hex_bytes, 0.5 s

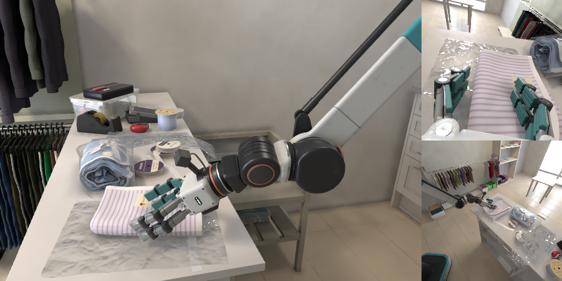R -124 389 595, -84 53 12, 11 -6 99, 88. Camera 429, 0 36 93, 100 -1 0

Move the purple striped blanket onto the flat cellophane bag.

8018DD7D07FE8007FBB22
